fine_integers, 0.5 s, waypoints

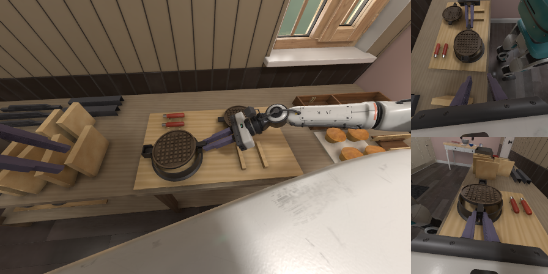R 408 -121 89, 20 82 -53, 97 -25 -1, 19. L 395 257 242, -2 -50 -86, -100 4 0, 45. Base. Head -19 54. Camera 139 -24 535, 56 -19 -81, -32 -95 0
40844,-12112,8890,-18383,-14118,-10074,1876,39519,25723,24191,18821,-19596,5062,4533,0,0,0,-3299,9431

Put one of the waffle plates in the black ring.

40808,-12209,5792,-18164,-13992,-10378,0,39495,25759,24167,18800,-19474,5168,4533,1,-1,-3,-3301,9430
